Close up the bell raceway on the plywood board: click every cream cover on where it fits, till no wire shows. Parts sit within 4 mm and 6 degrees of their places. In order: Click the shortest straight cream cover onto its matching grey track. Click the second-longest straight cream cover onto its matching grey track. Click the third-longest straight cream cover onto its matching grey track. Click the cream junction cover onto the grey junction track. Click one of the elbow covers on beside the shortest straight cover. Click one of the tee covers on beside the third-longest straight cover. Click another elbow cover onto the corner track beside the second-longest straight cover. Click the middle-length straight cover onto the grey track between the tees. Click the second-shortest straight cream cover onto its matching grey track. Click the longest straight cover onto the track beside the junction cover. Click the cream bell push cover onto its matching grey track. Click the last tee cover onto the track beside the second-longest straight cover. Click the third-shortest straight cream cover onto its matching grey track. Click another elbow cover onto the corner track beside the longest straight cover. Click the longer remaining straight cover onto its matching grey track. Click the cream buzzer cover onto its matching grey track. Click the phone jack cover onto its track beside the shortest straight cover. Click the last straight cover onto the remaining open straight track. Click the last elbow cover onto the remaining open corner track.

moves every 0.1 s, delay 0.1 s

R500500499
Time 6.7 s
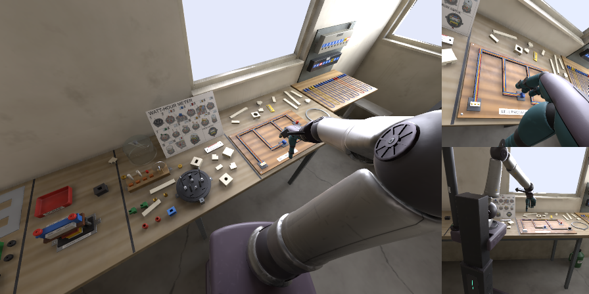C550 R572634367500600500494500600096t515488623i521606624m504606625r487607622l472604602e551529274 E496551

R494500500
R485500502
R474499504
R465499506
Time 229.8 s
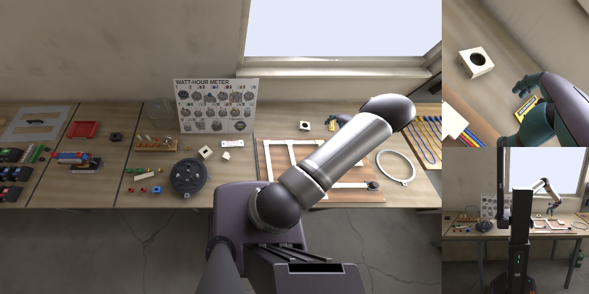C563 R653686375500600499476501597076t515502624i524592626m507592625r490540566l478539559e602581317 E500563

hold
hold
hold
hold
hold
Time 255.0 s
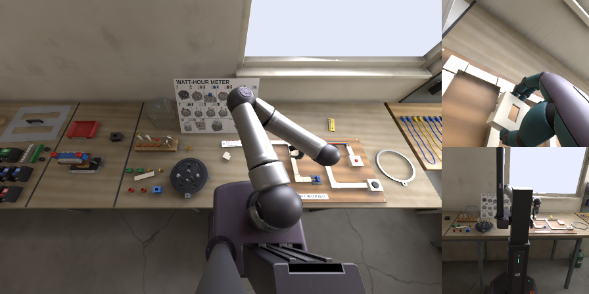C563 R596677336500600500520500598051t515513624i524579625m506579625r490542556l478541551e517606352 E500563

R555500438500489501500e625465488
R551503442501490500500e613465476
R545510448500490500500e595474469
R530519464500492500500e565491474
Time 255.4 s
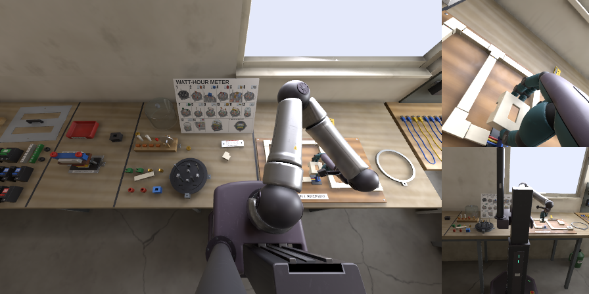C563 R614678315500600500507500600051t515513624i524579625m506579625r490542556l478541551e559599351 E500563

R516526480
R505522493
R500512497500499499500
R499504499
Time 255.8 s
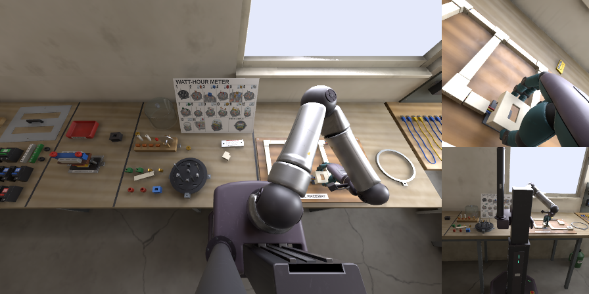C563 R620686308499600500501500600051t515513624i524579625m506579625r490542556l478541551e577597344 E500563

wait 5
R499499499
hold
hold
R498504500
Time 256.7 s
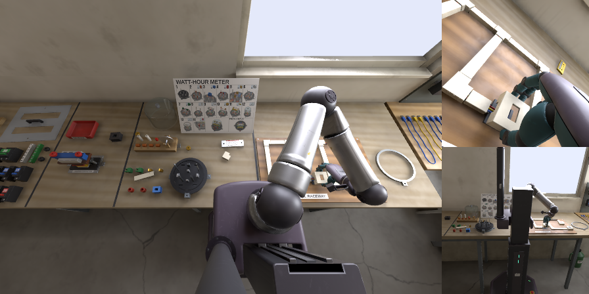C563 R620686308500600500500500600051t515513624i524579625m506579625r490542556l478541551e577598344 E500563

R498509500
R497510500500500499500
R496508499
R497506499
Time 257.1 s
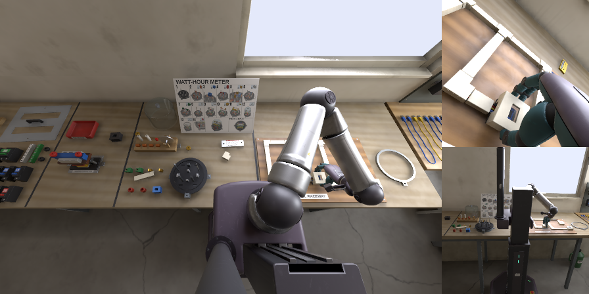C563 R619689308501600501500499600051t515513624i524579625m506579625r490542556l478541551e577599344 E500563

R498506499
R499507499
R499508499t500523496r500501500
R499506499
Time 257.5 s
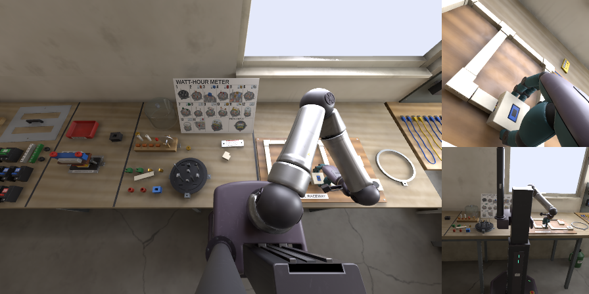C563 R618692308501600500500500600051t515513624i524579625m506579625r490542556l478541551e578601344 E500563

hold
hold
R500503499t501528495i499486498m500486497
R500504499t504543487i498478495m500478494l500500501
R500507499t505551481i498474493m500474491
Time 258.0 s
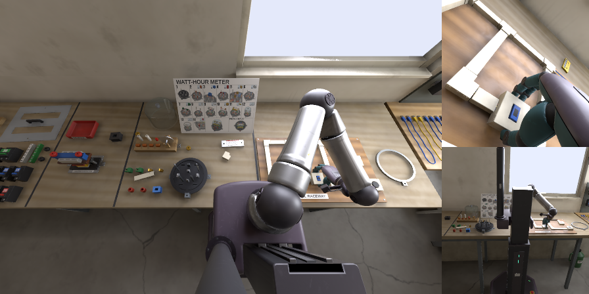C563 R618692308501600501500499600051t514513624i524579625m506579625r490543556l478541551e578601345 E500563

R500510499t505552480i498473493m499473491
R499513499e503512499
R499514499t506552480
hold
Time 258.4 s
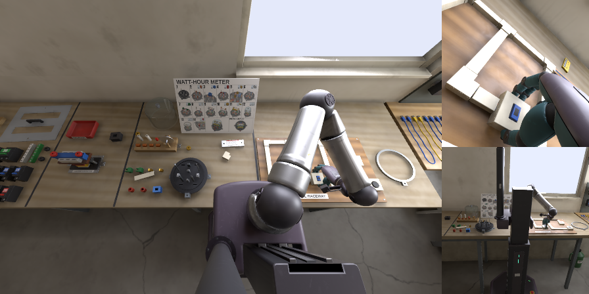C562 R619693309502600501501499600050t514514624i524578625m506578625r490543556l478541551e579602345 E500563

hold
hold
R500507499t503528494i499486498m500486497
R499501499t499500500i500499500m500499500
R499500499t500498500i500502500m500502500
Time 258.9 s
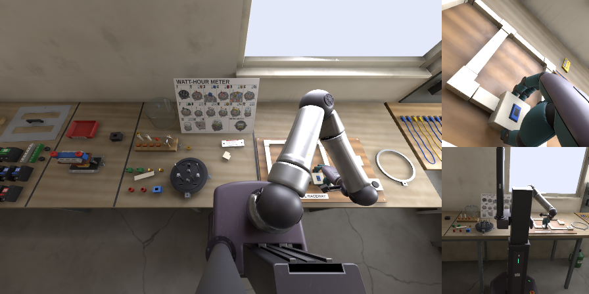C562 R619692309502600501501499600050t514513624i524578625m507578625r490543556l478541551e578602345 E500563

R499498499500499501500t500497500i500504500m500504500
R499486498500497500500t501490499i500510500m500510500r500499502l500500501
R500474499500496500500t501491500i500512500m500511500r500500504l501499504e495488501
R499476499t501495500i500506500m500505500r500499504l500499503
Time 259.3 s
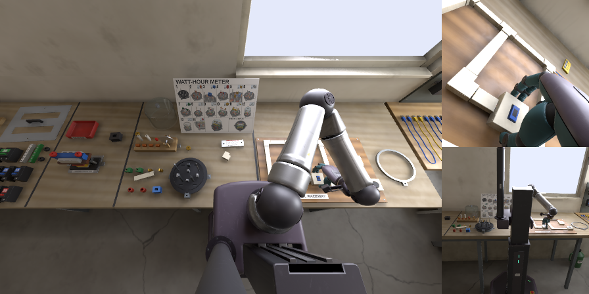C563 R618690308501600500498500600064t514506624i524585625m507585625r490543557l478541552e577601345 E500563

R499486499500498500500t501501500r500499503l501498505
R499496499t500503500i500498500r500497504l500500503
Rr500498504
Rr500499504l500500502
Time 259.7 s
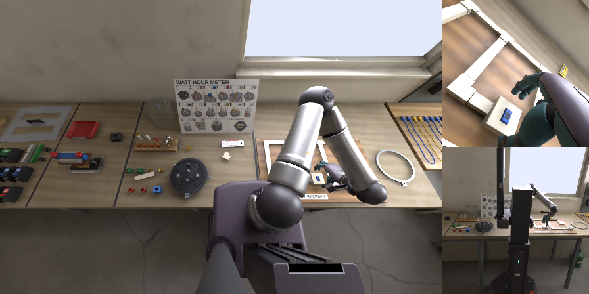C563 R618686308501600500496500600069t515505624i524589625m506588625r490540562l478540557e576599345 E500563

R499498499501499500500t500508500i500493500m500494500r500500503l501499502
R497487501501495500500t500513500i500487500m500488500l501499502
R492474504500490500500t500507500i500492500m500492500e491477499
R479464513500483500500t501513499i499494500m500494499r500500499l500500499e477459500
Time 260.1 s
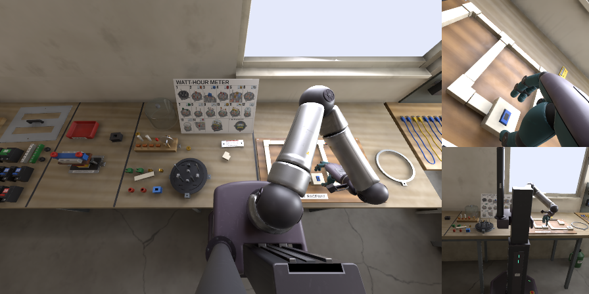C563 R618684309501600501493499600052t515514624i524580625m506580625r490540566l479539559e576598345 E500563

R465463522500478500500t500502500i500497500m500497500r500501500l500500501e464446499
R451472533500473500500t500503500i500497500l500500501e448453504
R441483539500471501500t501520496i499487498m500488498r500501498l500500499e436468508
R435493543500470501500t500500501i500499500m500500501r500499500l501500500e428483510
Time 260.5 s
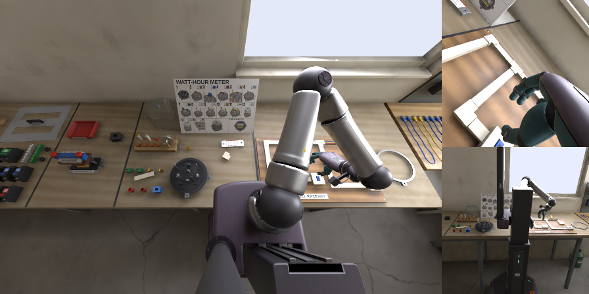C563 R605672318501600501466500594042t515519624i524576625m506576625r490541566l479539560e565582345 E500563

R433497544500470501500t500496501m500501501r500499501e424488506
R434499544500470500500l500500501e424489500
R434500544500471500500e425490494
R434500544500471500500i500501500e428490488
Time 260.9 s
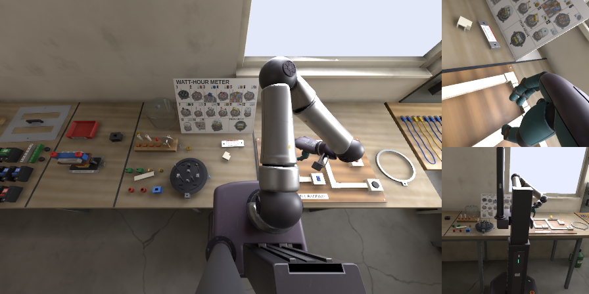C563 R582671333501600501434500575041t515519624i524575625m506575626r490540566l479539560e539576348 E500563

R433500544500471501500e433492484
R433499543500470501500e438493480
R432499541500470501500e443495478
R431499538500470500500e448496476
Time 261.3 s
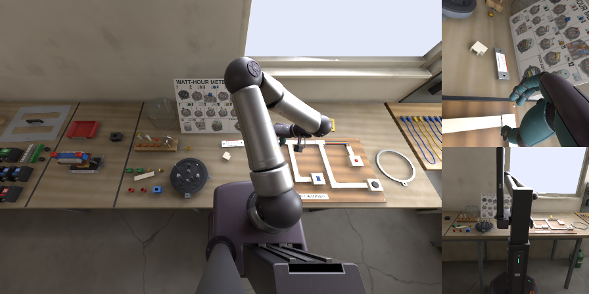C563 R559671349500600500412500547042t515518625i524575625m506575626r490540566l478539560e514573343 E500563

R429500534501470500500e452498475
R427500529501471501500e456499474
R425500524501471501500e459500473
R423499516500471501500e462499471
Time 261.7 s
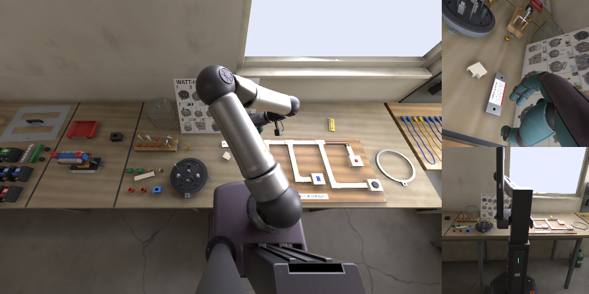C563 R534671362500600500401500513042t515518625i524575625m506575626r490540566l478539560e496572334 E500563

R422499509500470500500e464499470
R421499501500470500500e466500468
R422499494500470500500e468501467
R423499487500471501500e470501466
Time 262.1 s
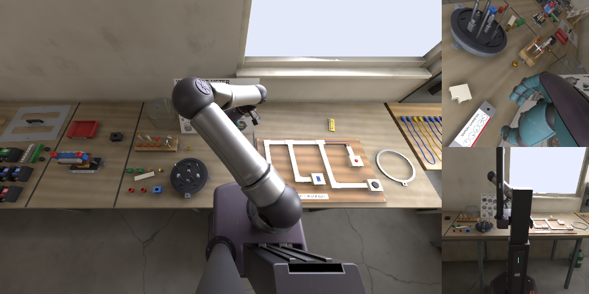C563 R506671365500600500403500476042t515518625i524575625m506575626r490540566l478539560e483572323 E500563

R424499481500471501500e472501465
R426499474500471501500e474500463
R427500469500470501500e476501463
R429499464500470501500e478501462
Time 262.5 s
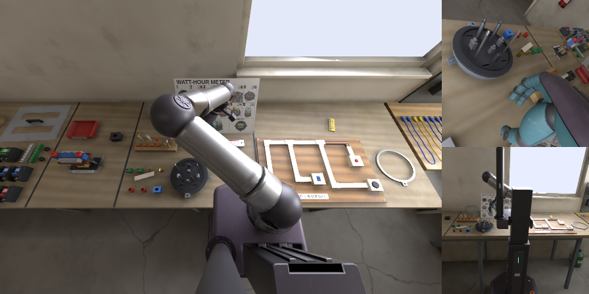C563 R479671358500600500418500443042t515518625i524575625m506575626r490540566l478539560e473572311 E500563

R430499461500470501500e479503462
R432499459500471500500e481505463
R433500457500471500500e483507465
R433500457500471500500e485509468
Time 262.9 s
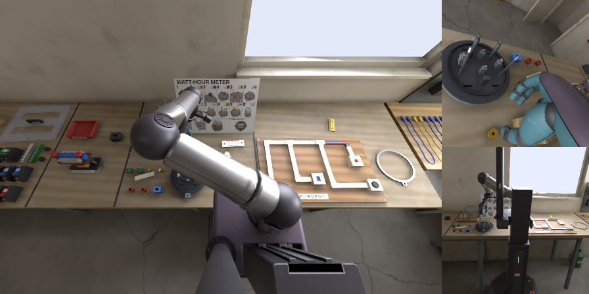C563 R454671345500600500443500418042t515518625i524575625m506575626r490540566l478539560e465573298 E500563

R433499457500470501500e485513472
R433499457500470501500e486516476
R433500457500470500500e486522480
R434506457500471500500e486529486
